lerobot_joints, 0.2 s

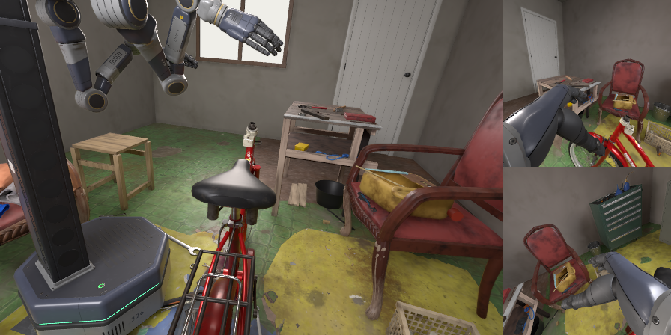R joints -21 55 51 137 -44 -89 39, 398 -432 1047, 83 -13 -54, -16 -99 -1, 96, tips 37 0 125, 22 110 122, 4 111 125, -13 109 121, -28 104 102. L joints 3 15 -1 119 49 -74 9, 465 31 950, 14 -76 -64, -90 17 -40, 96, tips 15 12 123, 21 -106 124, 4 -106 125, -13 -107 122, -28 -104 102. Torso joints 479. Camera -286 -921 989, 75 54 -39, 61 -79 8
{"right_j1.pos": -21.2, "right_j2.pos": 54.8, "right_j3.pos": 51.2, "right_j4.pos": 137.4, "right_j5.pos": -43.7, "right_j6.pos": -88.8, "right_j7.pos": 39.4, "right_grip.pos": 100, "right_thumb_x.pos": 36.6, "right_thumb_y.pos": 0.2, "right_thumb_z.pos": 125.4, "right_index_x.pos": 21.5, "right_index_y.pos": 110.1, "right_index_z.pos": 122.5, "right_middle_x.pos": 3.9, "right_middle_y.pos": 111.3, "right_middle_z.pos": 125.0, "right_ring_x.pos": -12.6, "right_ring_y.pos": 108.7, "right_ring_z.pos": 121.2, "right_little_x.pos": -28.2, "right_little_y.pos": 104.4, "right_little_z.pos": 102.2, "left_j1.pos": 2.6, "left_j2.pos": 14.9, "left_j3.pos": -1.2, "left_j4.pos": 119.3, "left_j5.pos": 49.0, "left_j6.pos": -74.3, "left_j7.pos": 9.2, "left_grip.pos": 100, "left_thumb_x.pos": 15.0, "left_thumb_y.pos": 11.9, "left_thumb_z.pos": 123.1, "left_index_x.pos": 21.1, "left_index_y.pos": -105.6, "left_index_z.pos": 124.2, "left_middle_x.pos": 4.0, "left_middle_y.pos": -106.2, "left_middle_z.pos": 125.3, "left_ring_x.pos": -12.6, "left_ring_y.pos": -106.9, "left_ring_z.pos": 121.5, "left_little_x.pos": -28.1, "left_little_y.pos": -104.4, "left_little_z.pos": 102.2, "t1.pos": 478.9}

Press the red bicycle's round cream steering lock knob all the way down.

{"right_j1.pos": -21.2, "right_j2.pos": 54.8, "right_j3.pos": 51.2, "right_j4.pos": 137.4, "right_j5.pos": -43.7, "right_j6.pos": -88.8, "right_j7.pos": 39.4, "right_grip.pos": 53, "right_thumb_x.pos": 70.0, "right_thumb_y.pos": 87.8, "right_thumb_z.pos": 84.5, "right_index_x.pos": 26.6, "right_index_y.pos": 142.2, "right_index_z.pos": 98.9, "right_middle_x.pos": 3.9, "right_middle_y.pos": 149.6, "right_middle_z.pos": 105.3, "right_ring_x.pos": -16.7, "right_ring_y.pos": 138.8, "right_ring_z.pos": 103.4, "right_little_x.pos": -36.4, "right_little_y.pos": 117.1, "right_little_z.pos": 91.6, "left_j1.pos": 2.6, "left_j2.pos": 14.9, "left_j3.pos": -1.2, "left_j4.pos": 119.3, "left_j5.pos": 49.0, "left_j6.pos": -74.3, "left_j7.pos": 9.2, "left_grip.pos": 100, "left_thumb_x.pos": 15.0, "left_thumb_y.pos": 11.9, "left_thumb_z.pos": 123.1, "left_index_x.pos": 21.1, "left_index_y.pos": -105.6, "left_index_z.pos": 124.2, "left_middle_x.pos": 4.0, "left_middle_y.pos": -106.2, "left_middle_z.pos": 125.3, "left_ring_x.pos": -12.6, "left_ring_y.pos": -106.9, "left_ring_z.pos": 121.5, "left_little_x.pos": -28.1, "left_little_y.pos": -104.4, "left_little_z.pos": 102.2, "t1.pos": 478.9}
